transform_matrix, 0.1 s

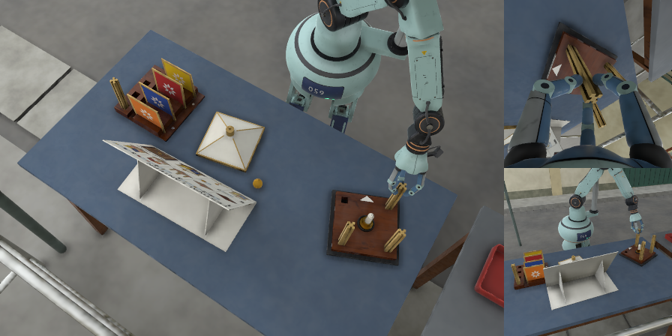R 408 311 165, 39 5 -92, 91 15 40, 19, tips 0 -18 146, 15 8 148, -15 8 148. Base. Camera 1073 67 1404, -43 -14 -89, -31 95 0
matrix: -0.160 0.905 0.394 0.408 0.987 0.152 0.052 0.311 -0.012 0.397 -0.918 0.165; gripper: 0.019; thumb: 0.000 -0.018 0.146; index: 0.015 0.008 0.148; middle: -0.015 0.008 0.148
base: 0.000 0.000 0.000

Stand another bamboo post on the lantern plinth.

matrix: -0.160 0.905 0.394 0.408 0.987 0.152 0.053 0.311 -0.012 0.398 -0.917 0.160; gripper: 0.004; thumb: 0.000 -0.015 0.145; index: -0.002 0.004 0.141; middle: 0.002 0.004 0.140
